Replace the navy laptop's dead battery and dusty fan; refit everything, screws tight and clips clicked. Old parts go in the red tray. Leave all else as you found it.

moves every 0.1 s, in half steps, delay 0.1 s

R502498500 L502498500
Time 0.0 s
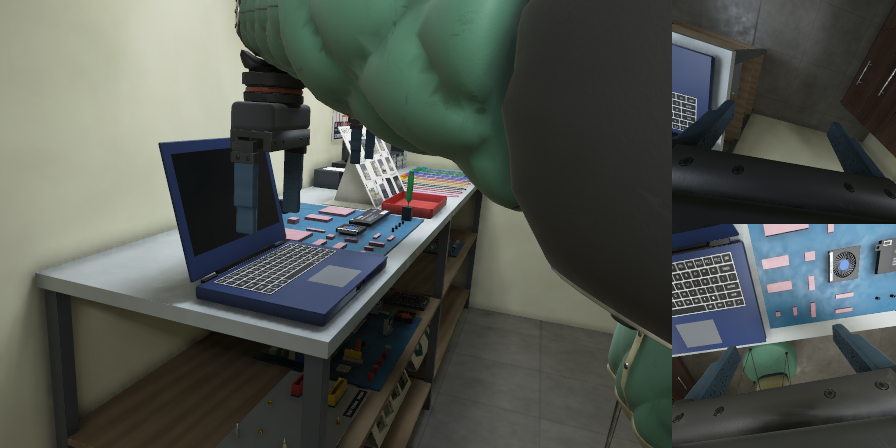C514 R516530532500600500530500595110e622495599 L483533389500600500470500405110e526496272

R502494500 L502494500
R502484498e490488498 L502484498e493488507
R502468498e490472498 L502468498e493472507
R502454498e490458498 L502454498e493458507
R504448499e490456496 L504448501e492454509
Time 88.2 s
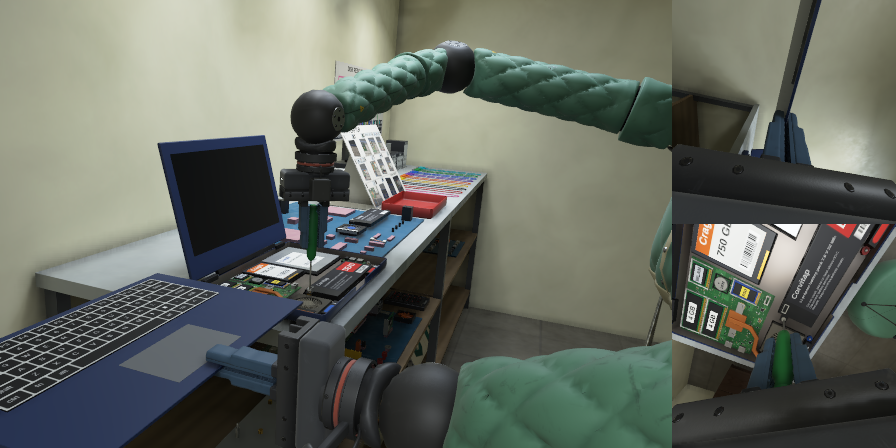C514 R493560459500600500598500519017e568473556 L473562362407500537500400500003e602498264

R504496503500616502500
R504494503500618502500
R504498501500618500500
R502496500500618500500e495476469
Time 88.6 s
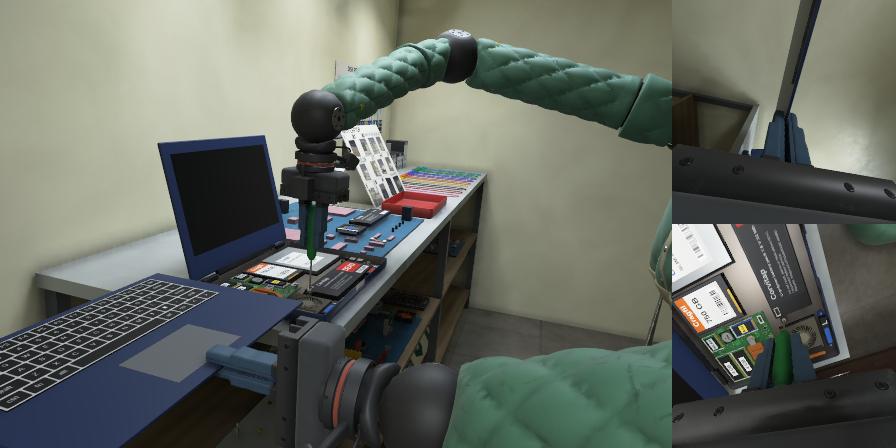C514 R493560459500600500579500439017e569468555 L473562362407500537500400500003e602498264

R502496500500618500500
R502496500500616500500
R504496501500616500500
R504496503500620500500e496470463
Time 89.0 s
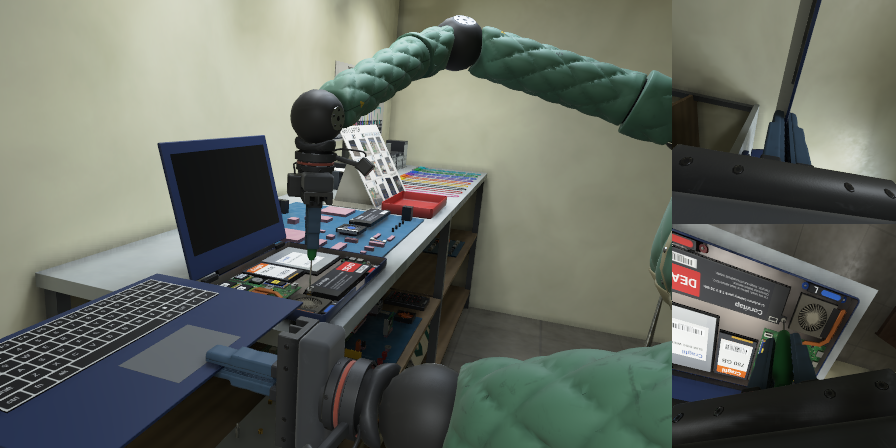C514 R493560459500600500507500400017e570461551 L473562362407500537500400500003e602498264

R504496503500618500500
R502496500500620500500
R502496500500618500500
R502496500500620500500
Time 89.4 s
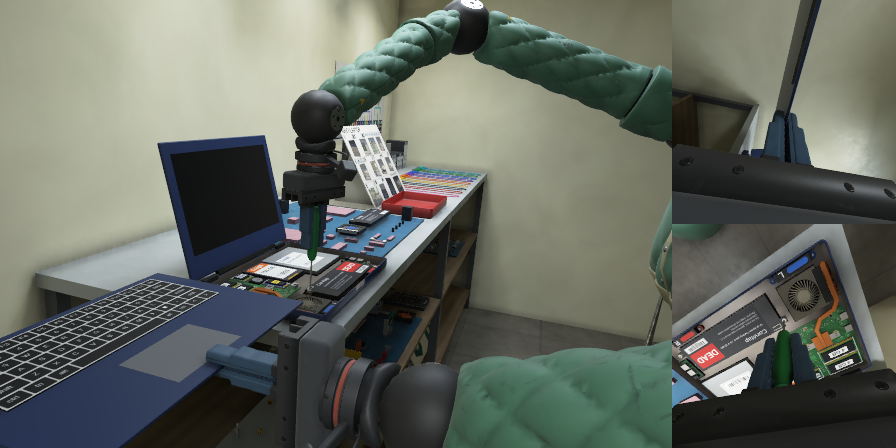C514 R493560459500600500429500430017e571452545 L473562362407500537500400500003e602498264

R504496501500624500500e499464445
R504496503500624500500
R502498502500594500500
R502504502500546500500
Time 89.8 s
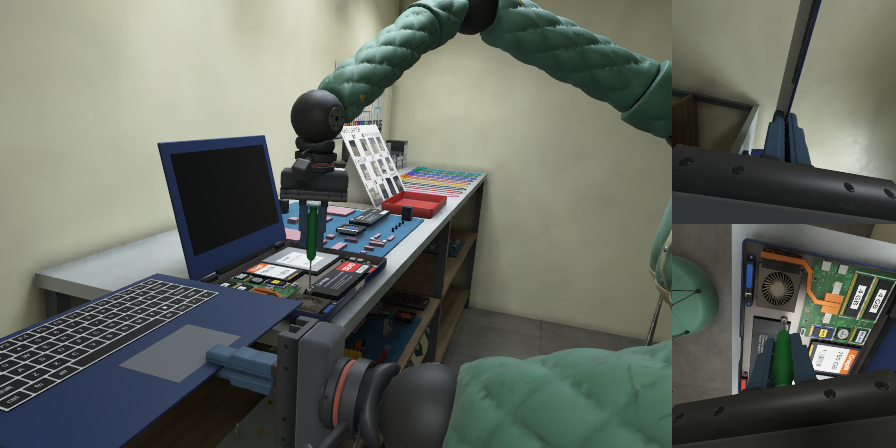C514 R493560459500600500400500509017e573442537 L473562362407500537500400500003e602498264

R502506500500480500500
R504504501500422500500
R504502501500386500500
R504502501498376500500
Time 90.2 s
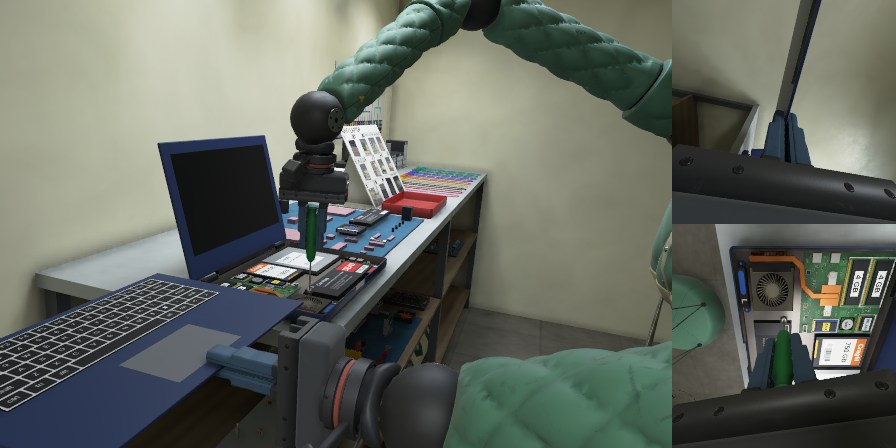C514 R493560459500600501400500505017e572443537 L473562362407500537500400500003e602498264

R504502501498374498500
R504502501498380500500
R504502501498380500500
R504502501498380500500e485558518
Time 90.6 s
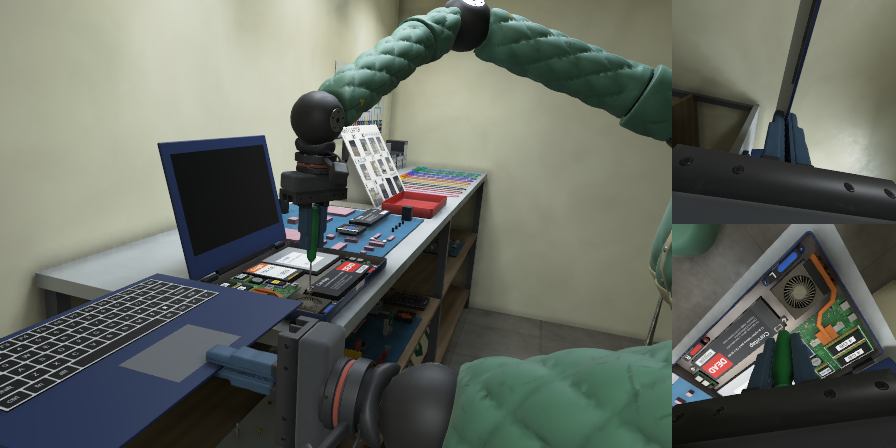C514 R493560459500600501432500427017e571453545 L473562362407500537500400500003e602498264

R502502500498378498500
R502502500500382500500
R504502501498380500500
R504502501498382500500e488552510
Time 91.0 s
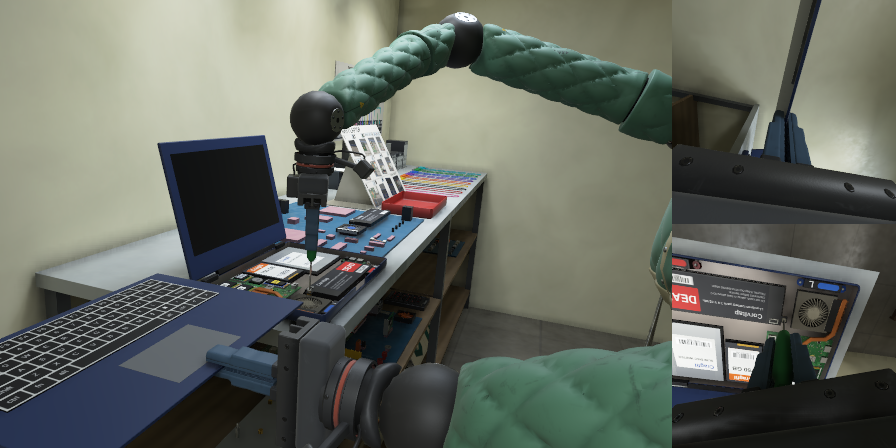C514 R493560459500600501510501401017e569461550 L473562362407500537500400500003e602498264

R504502503498382500500
R504502501500382500500
R504502501500382500500e489544502
R502502500500380500500
